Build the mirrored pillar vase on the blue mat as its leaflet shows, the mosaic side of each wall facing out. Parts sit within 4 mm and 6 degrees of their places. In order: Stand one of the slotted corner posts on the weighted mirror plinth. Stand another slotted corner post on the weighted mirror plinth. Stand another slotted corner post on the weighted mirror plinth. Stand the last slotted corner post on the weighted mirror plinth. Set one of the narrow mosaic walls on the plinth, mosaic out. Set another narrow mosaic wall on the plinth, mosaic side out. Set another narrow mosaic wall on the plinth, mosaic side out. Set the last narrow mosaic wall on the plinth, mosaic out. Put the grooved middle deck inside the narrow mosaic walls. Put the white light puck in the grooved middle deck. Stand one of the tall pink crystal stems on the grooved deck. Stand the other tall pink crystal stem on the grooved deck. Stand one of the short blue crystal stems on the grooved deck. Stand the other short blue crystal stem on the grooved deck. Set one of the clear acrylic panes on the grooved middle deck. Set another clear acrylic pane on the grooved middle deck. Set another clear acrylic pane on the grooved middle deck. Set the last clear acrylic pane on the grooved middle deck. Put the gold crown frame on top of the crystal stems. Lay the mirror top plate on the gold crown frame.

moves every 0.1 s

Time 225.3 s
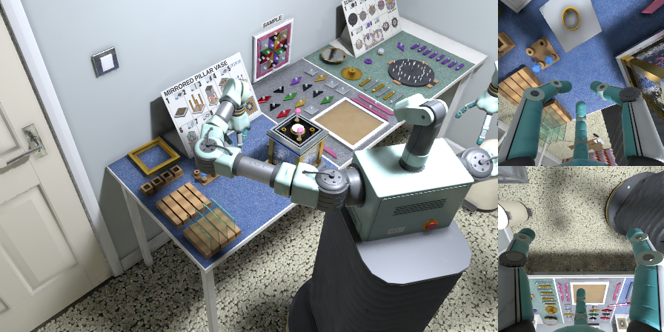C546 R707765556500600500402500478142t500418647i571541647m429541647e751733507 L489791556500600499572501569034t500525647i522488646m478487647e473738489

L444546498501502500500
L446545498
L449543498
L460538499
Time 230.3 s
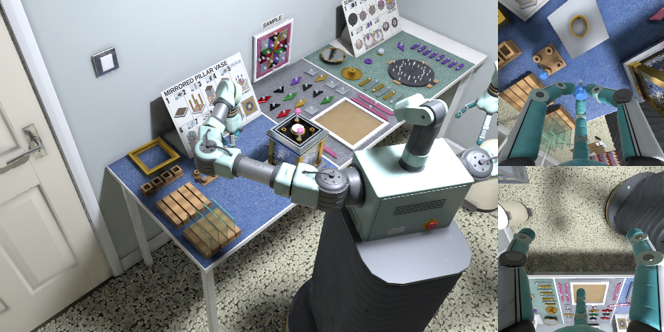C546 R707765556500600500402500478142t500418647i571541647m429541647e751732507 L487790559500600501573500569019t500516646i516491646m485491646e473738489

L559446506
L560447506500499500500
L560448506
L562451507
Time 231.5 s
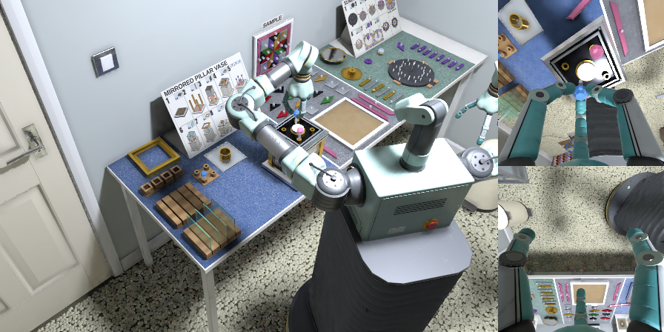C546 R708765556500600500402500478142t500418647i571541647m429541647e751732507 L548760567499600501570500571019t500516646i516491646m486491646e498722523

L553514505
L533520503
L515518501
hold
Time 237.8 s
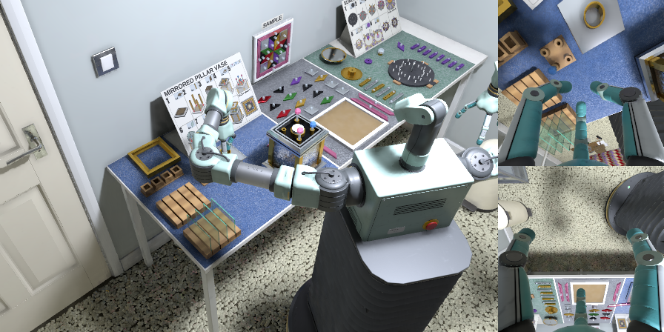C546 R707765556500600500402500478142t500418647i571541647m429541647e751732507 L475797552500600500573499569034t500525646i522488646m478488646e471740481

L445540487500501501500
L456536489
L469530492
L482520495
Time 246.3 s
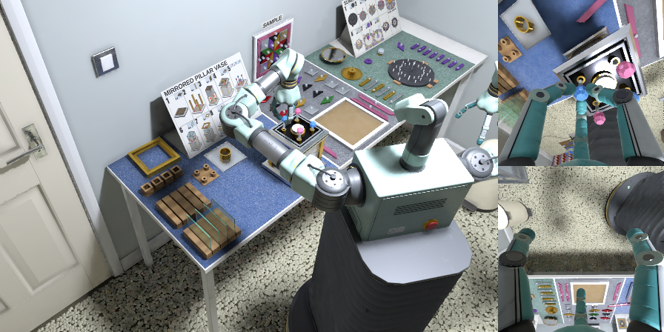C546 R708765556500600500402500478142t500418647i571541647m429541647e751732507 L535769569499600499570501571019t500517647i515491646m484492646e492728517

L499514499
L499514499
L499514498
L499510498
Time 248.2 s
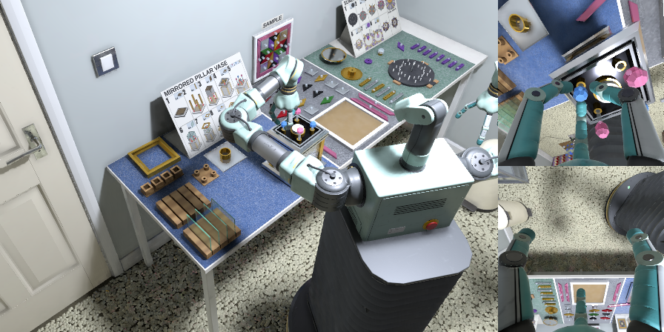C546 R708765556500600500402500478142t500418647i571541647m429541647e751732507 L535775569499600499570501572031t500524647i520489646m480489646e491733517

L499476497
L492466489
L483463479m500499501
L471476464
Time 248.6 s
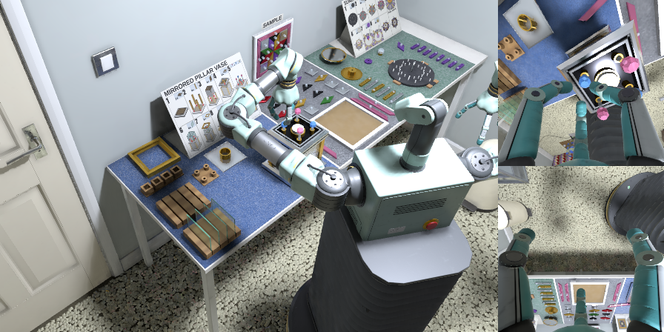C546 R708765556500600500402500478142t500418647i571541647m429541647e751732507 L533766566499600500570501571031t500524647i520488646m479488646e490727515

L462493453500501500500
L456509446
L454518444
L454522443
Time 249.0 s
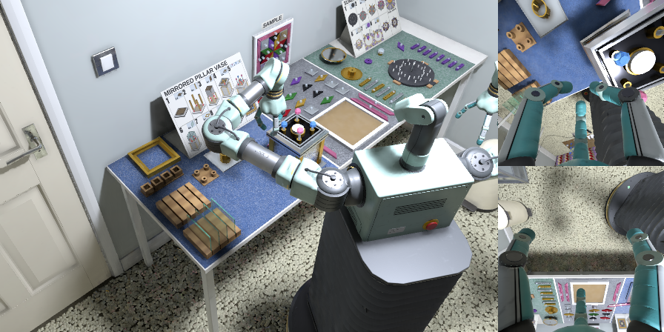C546 R707765556500600500402500478142t500418647i571541647m429541647e751732507 L520768551499600500571501571032t500524647i520488646m479488647e480728500

L454523442500501500500
L454523442
L454523441
L454523442500501499500
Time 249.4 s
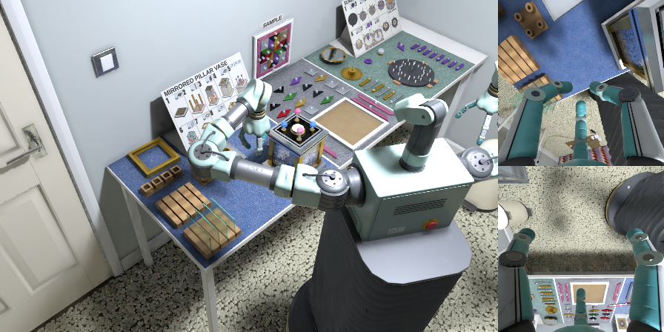C546 R708765556500600500402500478142t500418647i571541647m429541647e751732507 L506775534499600500571501570032t500524647i520488646m479488647e470732479

L454523442
L454523443
L455523442500501500500
L455523442
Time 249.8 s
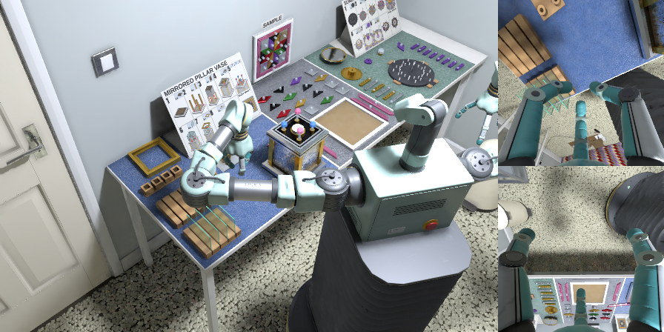C546 R707765556500600500402500478142t500418647i571541647m429541647e751732507 L494782519500600500572500570032t500524647i520488646m479488647e467735455

L454523442
L454523442500501500500
L454523443
L455523443500501500500
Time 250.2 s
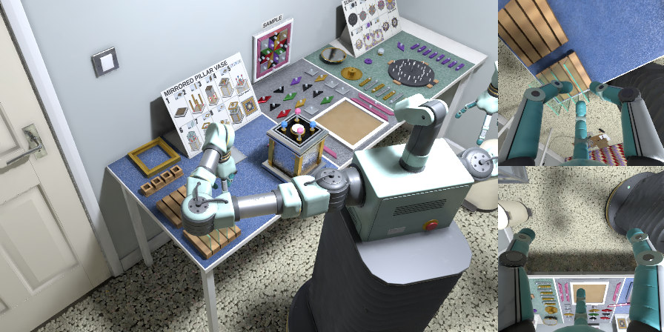C546 R707765556500600500402500478142t500418647i571541647m429541647e751732508 L478790499500600500573500569032t500524647i520488646m479488647e470735432

L454523443
L456522444
L458521446500501500500
L465518454
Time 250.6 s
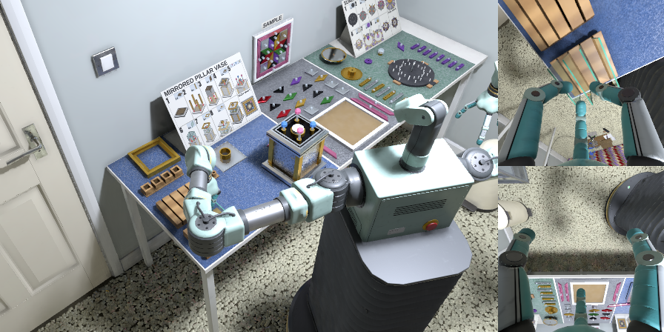C546 R707765556500600500402500478142t500418647i571541647m429541647e751732508 L465797483500600501573499568032t500524647i520488646m479488647e476733415

L472514464e513499475
L482508477
hold
hold
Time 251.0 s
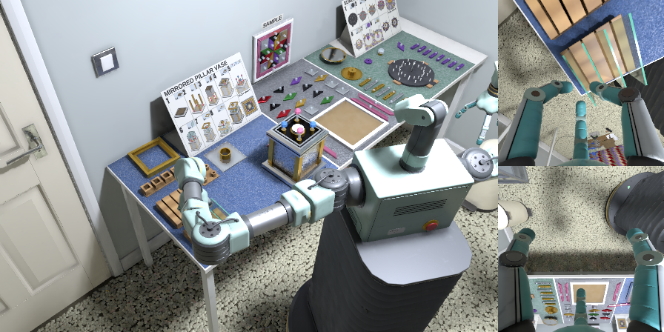C546 R707765556500600500402500478142t500418647i571541647m429541647e751732508 L459800476500600501573499568032t500524647i520488646m479488647e480733409

L499499497500500501500
hold
hold
L501499499
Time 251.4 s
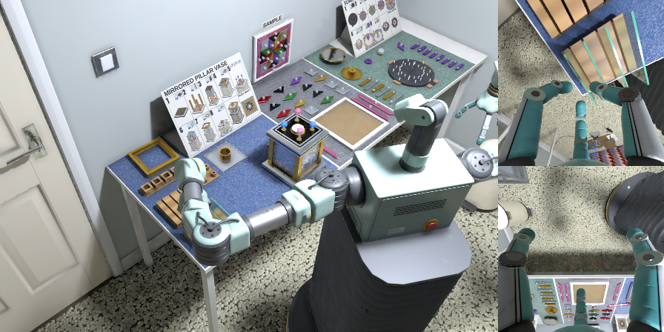C546 R707765556500600500402500478142t500418647i571541647m429541647e751732508 L459800475500600500573500568032t500524647i520488646m479488647e480733408

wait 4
L502499500
L502499501
hold
hold
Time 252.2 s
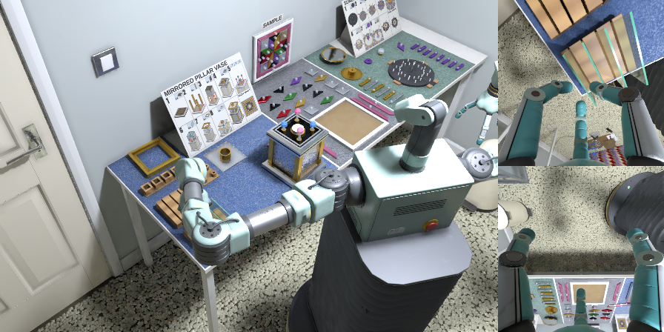C546 R707765556500600500402500478142t500418647i571541647m429541647e751732508 L459800476500600500573500568032t500524647i520488646m479488647e480733409

hold
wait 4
L501507498t500495500i496502501m504503500
L501515497
L501523497t500498500i499501500m501501499
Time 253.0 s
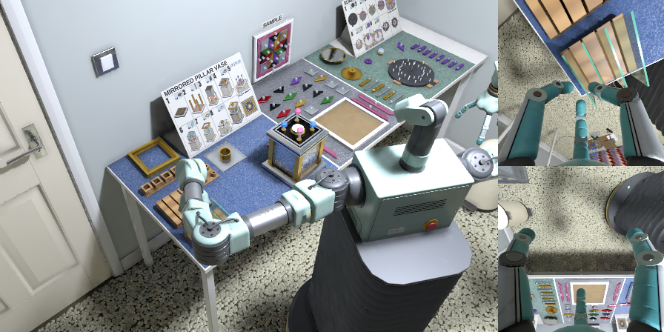C546 R707765556500600500402500478142t500418647i571541647m429541647e751732508 L460802476500600500573500568026t500520647i518489647m482490647e480733409

L501526498t500496499i495503498m506504498
L500524499t500499500i499501500m501500500
L500520499
L500513499
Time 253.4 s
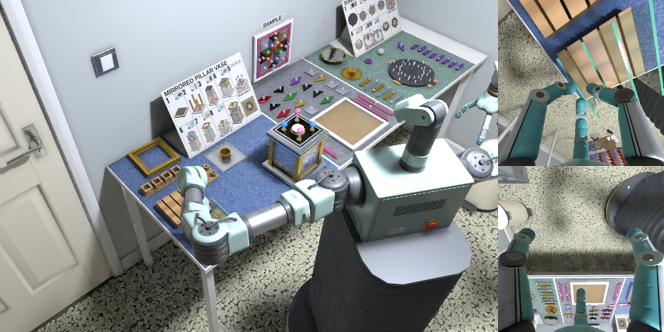C546 R707765556500600500402500478142t500418647i571541647m429541647e751732508 L460810475500600500573500568021t500518646i516491647m484491646e479734410

L501507499t500501500
hold
hold
hold
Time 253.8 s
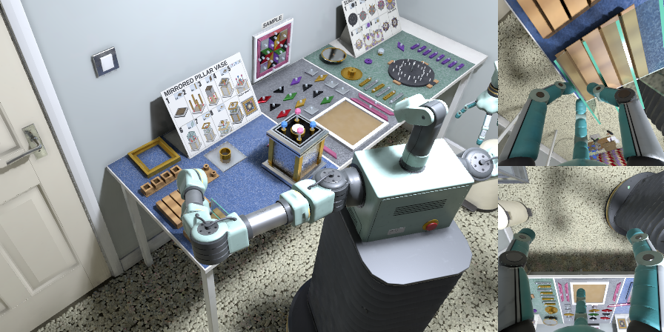C546 R707765556500600500402500478142t500418647i571541647m429541647e751732508 L460812475500600500573500568022t500519647i517491647m484490647e479734410

Lt500496500i495502500m504502500
Lt500495500i495503500m505503500
Lt500495500i495503500
Lt500495500i494503499m505503499
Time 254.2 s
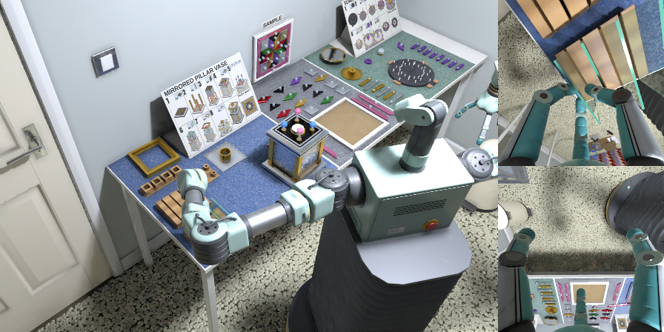C546 R707765556500600500402500478142t500418647i571541647m429541647e751732508 L460812475500600500573500568013t500515647i512493647m488493647e479734410

Lt500495500i494503499m505503500
Lt500495500i495503500
Lt500497500i496503500m504503500
Lt500501500i500501500m505503500
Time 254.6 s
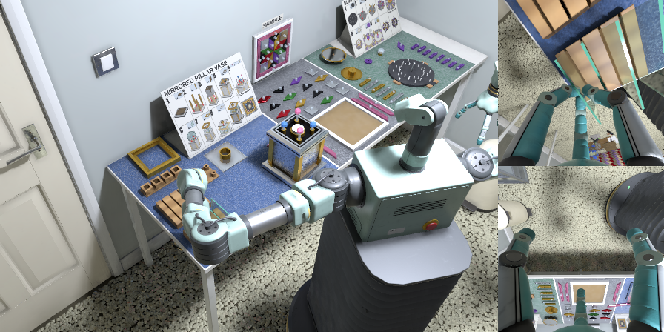C546 R707765556500600500402500478142t500418647i571541647m429541647e751732508 L460812475500600501573500568005t500511647i508495648m491495647e479734410

Lt500496498i496503497m504503497
Lt500491495i491506494m508505494
Lt500487493i486508491m511507491
Lt500487494m512508492
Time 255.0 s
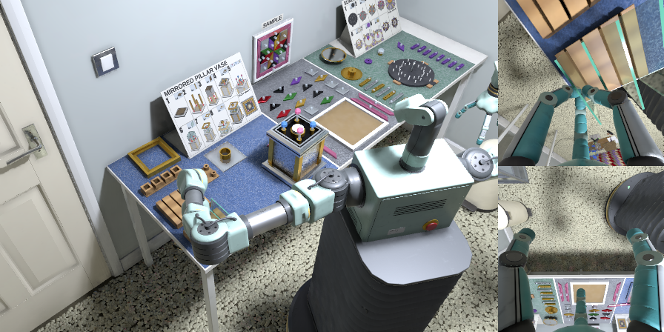C546 R707765556500600500402500478142t500418647i571541647m429541647e751732508 L460812475500600500573500568001t500510646i506496646m494496646e479734410

L500497499t500488494i487509491
L500487499m512508492e501501498
L500475499t500489494e503499495
L501458499500497500500e504495493
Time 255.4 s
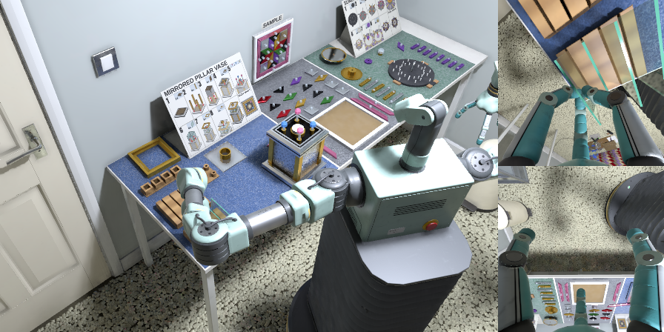C546 R707765556500600500402500478142t500418647i571541647m429541647e751732508 L460809475500600501573500568000t500510646i506495646m494495646e480734409

L501444499500494500500e503491496
L504434501500488500500e502488498
L509430505500483500500e500487501
L521437514501479500500e495490511
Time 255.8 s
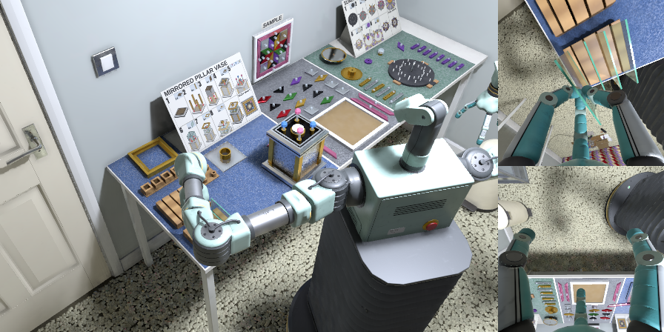C546 R707765556500600500402500478142t500418647i571541647m429541647e751732508 L460792476499600501567500575000t500510646i506495646m494495646e480731408

L533446524501477500500e490496518
L544456533501477500500e484502530
L551464538501477499500
L554468540500477499500
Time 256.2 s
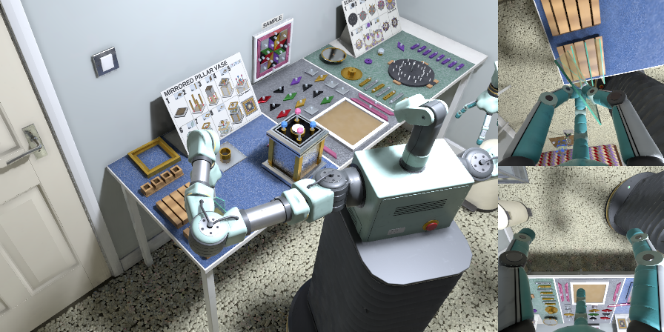C546 R707765556500600500402500479142t500418647i571541647m429541647e751732508 L471777485499600502547499588000t500510646i506495646m494495646e477731415

L555470540500477499500
L555470540500477499500
L555470541501478500500
L556471541501478500500
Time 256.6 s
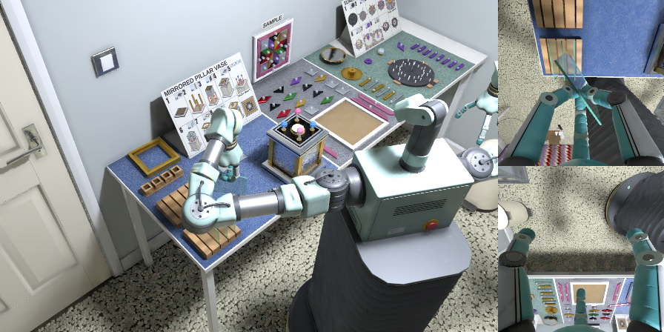C546 R707765556500600500402500478142t500418647i571541647m429541647e751732508 L488768497499600502525499597000t500510646i506495646m494495646e470733433

L556471541501478500500
L556471541501477499500e496495588
L556470541501478499500e502484586
L556470541501478499500e509474582
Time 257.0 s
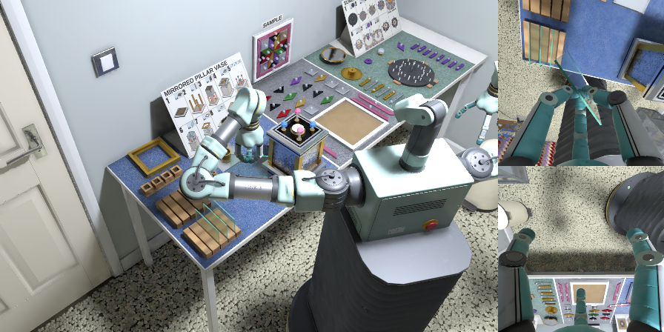C546 R707765556500600500402500479142t500418647i571541647m429541647e751732508 L504760510499600502502498600000t500510646i506495646m494495646e467733459

L555469540501478500500e516468580
L555470540501477500500e521467576
L555470541501477500500e527463572
L555470541501477499500e533460567
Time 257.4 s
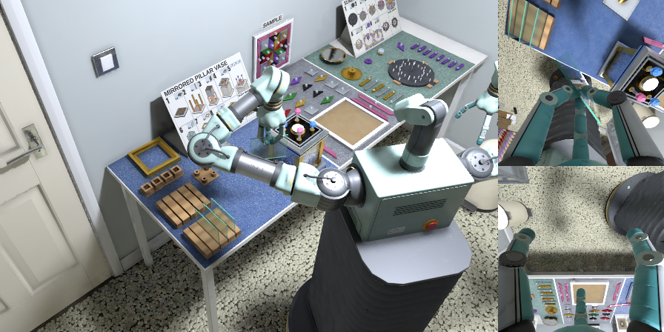C546 R707765556500600500402500479142t500418647i571541647m429541647e751732507 L521751523498600503479497598000t500510646i506495646m494495646e472723482

L555470541501477499500e536461562
L555470540501478499500e541462559
L555470540501478500500e544466557
L555470540501478500500e548465552
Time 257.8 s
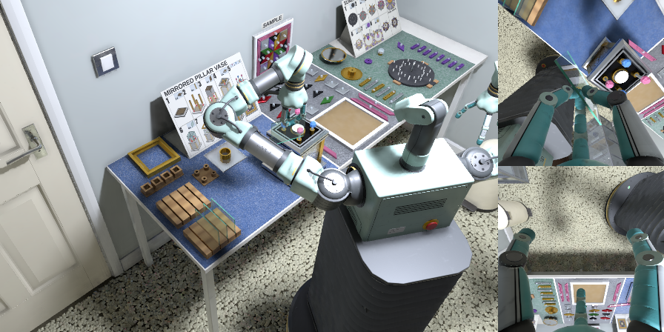C546 R708765556500600500402500478142t500418647i571541647m429541647e751732507 L537742536498600503457497590000t500510646i506495646m494495646e484711501

L555471541501478500500e551467548
L554472540502478499500
L550473537502479499500
L542477531502482500500
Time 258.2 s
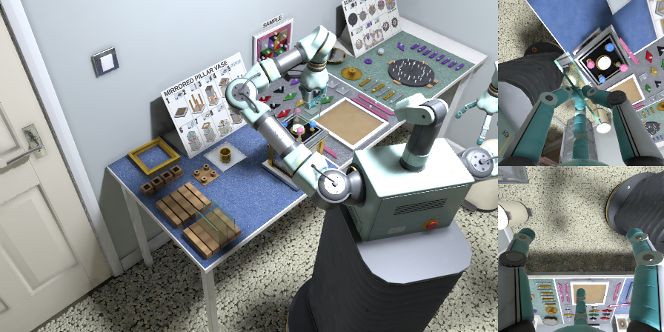C546 R708765556500600500402500479142t500418647i571541647m429541647e751732507 L554734549497600503438496578000t500510646i506495646m494495646e499701515

L532482524501486500500
L520488514
hold
hold
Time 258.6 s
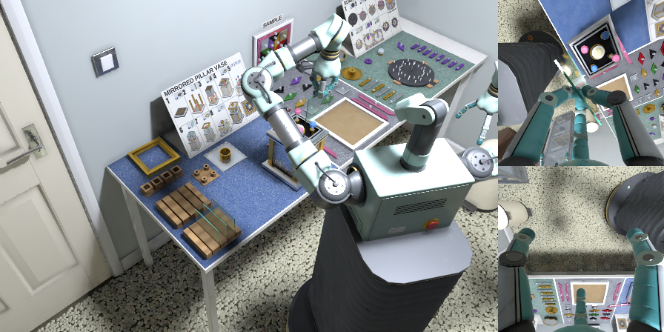C546 R708765556500600500402500479142t500418647i571541647m429541647e751732507 L562729555496600503429495570000t500510646i506495646m494495646e508697520

hold
L500499499
L500499499
hold
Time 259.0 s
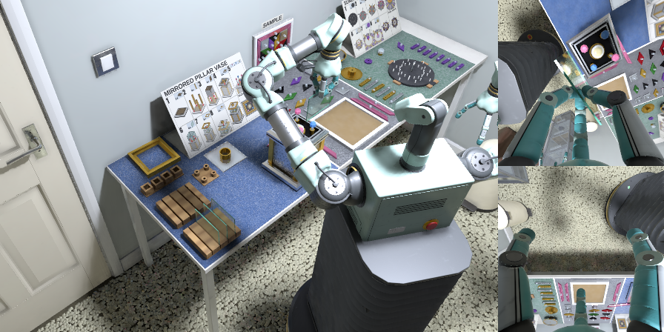C546 R708765556500600500402500478142t500418647i571541647m429541647e751732507 L562729555497600503429495570000t500510646i506495646m494495646e508697521

hold
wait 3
L498499498
L498499497
hold
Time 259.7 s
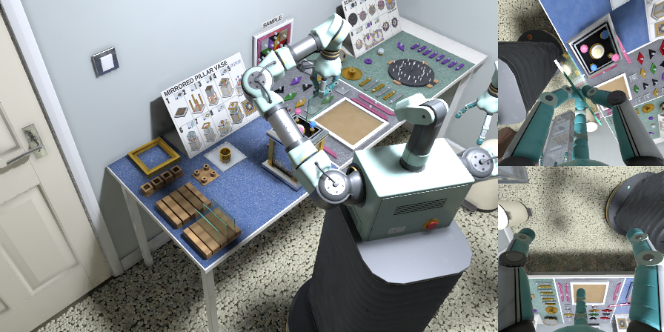C546 R708765556500600500402500478142t500418647i571541647m429541647e751732507 L562729555497600503429495570000t500510646i506495646m494495646e508697520

hold
hold
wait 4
L498508499501500499500
L497519499
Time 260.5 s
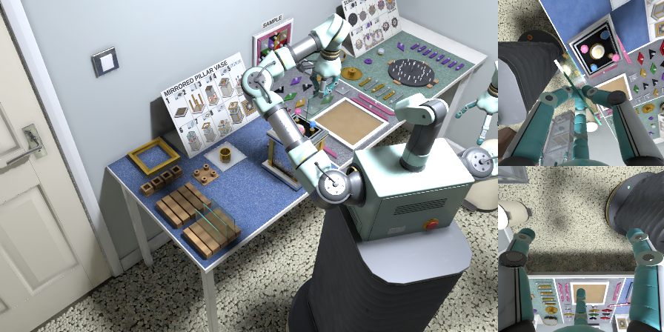C546 R708765556500600500402500478142t500418647i571541647m429541647e751732507 L562730555497600503429495570000t500510646i506495646m494495646e508698520

L497534499502500497500
L496545498502499497500
L496551498502499496500
L496551498502500496500
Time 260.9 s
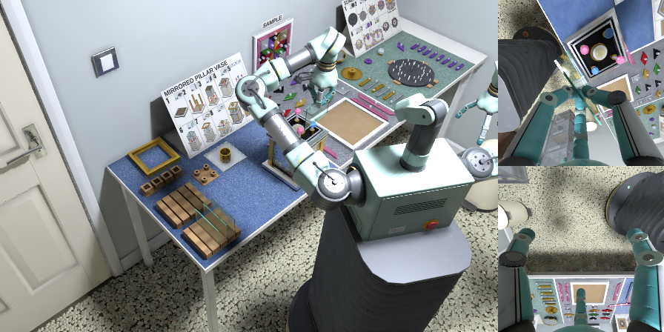C546 R708765556500600500402500478142t500418647i571541647m429541647e751732507 L561741555499600505428496569000t500510646i506495646m494495646e503708522

L497543499502500497500
L497534499
L496525500501500499500
L496519501
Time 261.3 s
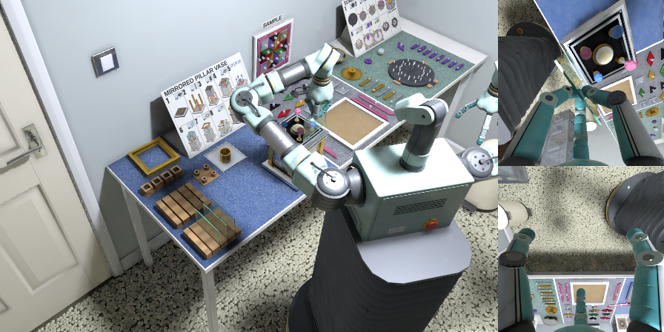C546 R708765556500600500402500478142t500418647i571541647m429541647e751732507 L561754555502600507428497569000t500510646i506495646m494495646e500719523

L496515502
L496512502
L497508501
hold
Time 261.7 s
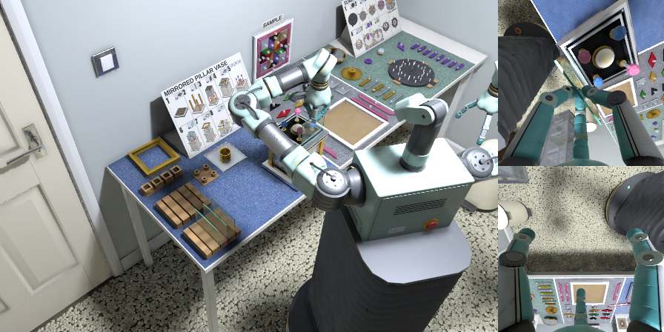C546 R708765556500600500402500479142t500418647i571541647m429541647e751732507 L560758556502600507428497569000t500510646i506495646m494495646e499722523

hold
hold
hold
L499501498
L500502497
